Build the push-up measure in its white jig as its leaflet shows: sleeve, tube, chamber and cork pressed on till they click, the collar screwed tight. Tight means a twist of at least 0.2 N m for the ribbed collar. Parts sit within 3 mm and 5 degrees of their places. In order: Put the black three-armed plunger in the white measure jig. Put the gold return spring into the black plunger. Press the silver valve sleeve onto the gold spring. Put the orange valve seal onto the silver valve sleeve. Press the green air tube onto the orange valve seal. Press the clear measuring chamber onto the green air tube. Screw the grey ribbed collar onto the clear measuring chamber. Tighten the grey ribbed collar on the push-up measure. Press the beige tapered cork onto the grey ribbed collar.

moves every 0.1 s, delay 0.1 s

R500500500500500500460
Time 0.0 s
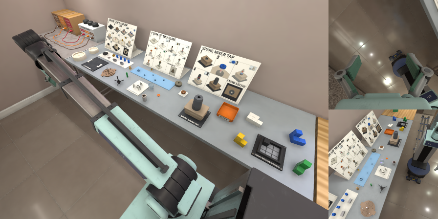C549 R377615393497598521595496529096e397569367

R503504509501502500460
R508510523501505500460
R513517540502509500460
R516522552503511499460
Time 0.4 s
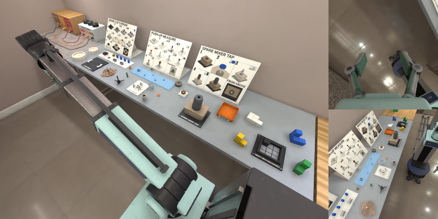C549 R379617398498598522597496525053e398571371

R518526559504513499477
R519527562505513499500
R520527563505514500500
R521527563505514500500
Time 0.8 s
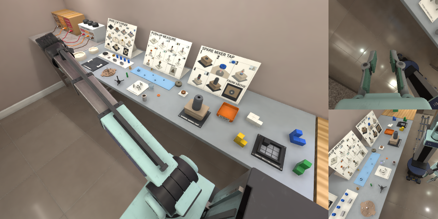C549 R385625417502596526599494511030e400578385

R521528564505514500500
R521528564505514500500
R520528564505513500500
R520527563506513500500
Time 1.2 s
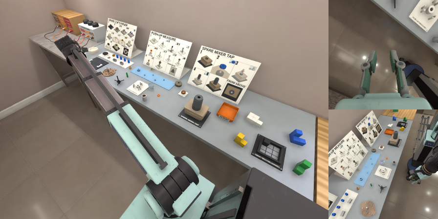C549 R391634437507595530600494496030e403586401

R520527564506513501500
R520527564506514501500
R521528564506514501500
R521528563506513501500
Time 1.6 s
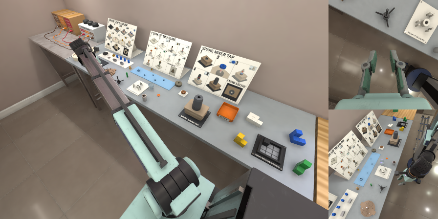C549 R397642457511593534598496481030e406594417

R520529561506513501500
R519530558506512501500
R515531549505511501500
R512533537505508501500
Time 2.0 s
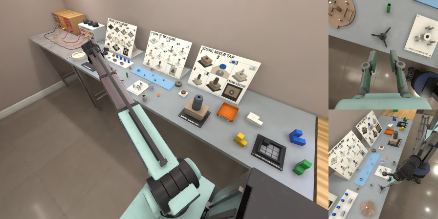C549 R403652475514591538595498468030e408603432

R508526523
R505518512502503500500
hold
hold
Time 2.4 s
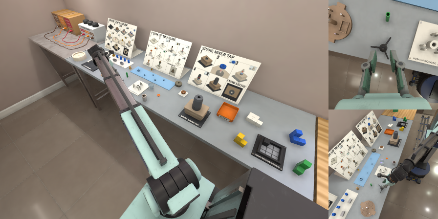C549 R405658481516590540593500464030e409609437

R500501500
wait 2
R500505502
R502514506
R503524509500499500500
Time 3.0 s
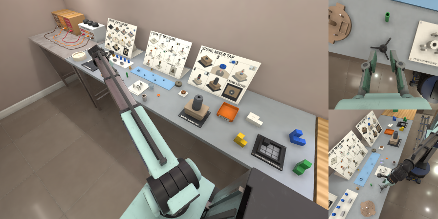C549 R405659481516590540593500463030e409611437

R503530510
R502531509
R502528507
R502521505
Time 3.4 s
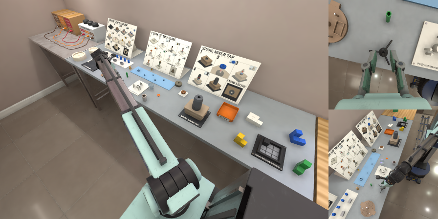C549 R406668484516590540593500464030e410619440

R501512502
hold
hold
R500501500
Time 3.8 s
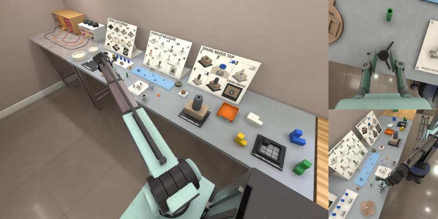C549 R406672485516590540593500464030e410621441

hold
R500500500500500500470
hold
hold
hold
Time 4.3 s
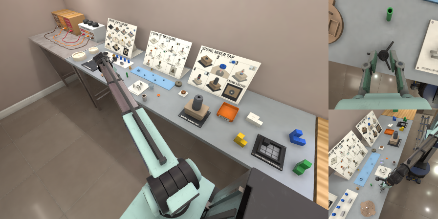C549 R406672485516590540593500464012e410622441

hold
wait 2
R500496500
R500489500
R505481499500499500500
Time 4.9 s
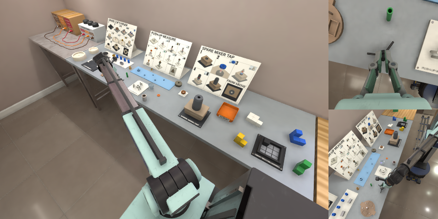C549 R406672485516590540593500464006e410621440

R511475496500497500500
R523475492500493500500
R537479488500490500500
R549485484499487500500
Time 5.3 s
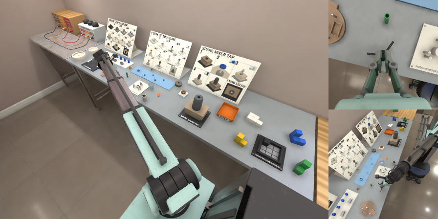C549 R410665483514590541595500468006e417614438

R556489481499485500500
R560491479499484500500
R561492479500484500500
R560494479500484500500
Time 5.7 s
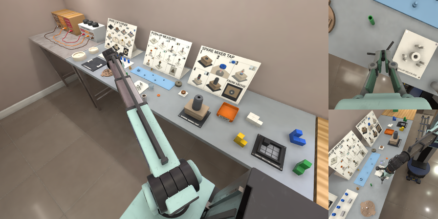C549 R428661478507591542599500484006e437611431

R555495481501485500500
R546500484501488500500
R536507488501492500500
R523509492500495500500
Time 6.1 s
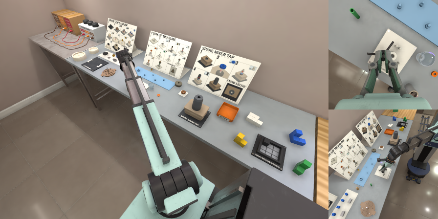C549 R444660472501590543600500499006e454611424

R512508496
R506504498
hold
hold
